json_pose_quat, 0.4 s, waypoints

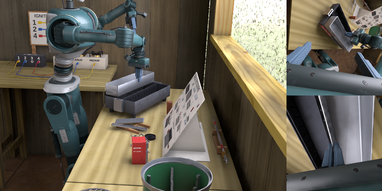R 403 -29 151, 1 0 -100, -86 50 -1, 2. L 356 289 359, 18 -64 -74, 2 -76 66, 110. Base. Camera 508 -2014 705, -4 95 -31, 100 5 2
{"right": {"position": [0.403, -0.029, 0.151], "rotation": [0.005, -0.499, 0.867, -0.005], "gripper": 0.002}, "left": {"position": [0.356, 0.289, 0.359], "rotation": [0.347, 0.933, 0.042, 0.083], "gripper": 0.110}, "base": [0.000, 0.000, 0.000]}

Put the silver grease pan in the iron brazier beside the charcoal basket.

{"right": {"position": [0.409, -0.034, 0.143], "rotation": [0.005, -0.502, 0.865, -0.005], "gripper": 0.000}}
